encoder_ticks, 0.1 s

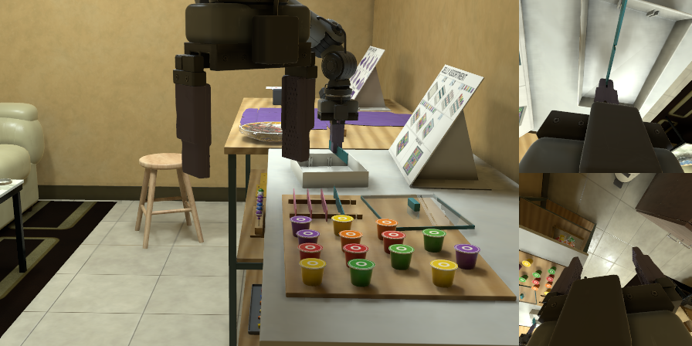R joints 82 25 -107 64 -69 2 131, 578 -213 278, 0 0 -100, 0 -100 0, 94. L joints -46 8 65 72 -60 -35 -41, -129 573 72, 2 -1 -100, -51 -86 0, 1. Torso joints 680. Base. Camera 1000 -517 389, -78 58 -24, 60 80 1
2979,2327,832,2782,1268,2069,3543,94,1524,2135,2790,2863,1371,1652,1576,1,680,0,0,2048

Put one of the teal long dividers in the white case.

2979,2327,832,2782,1268,2069,3543,94,1528,2139,2785,2846,1376,1665,1562,0,680,0,0,2048
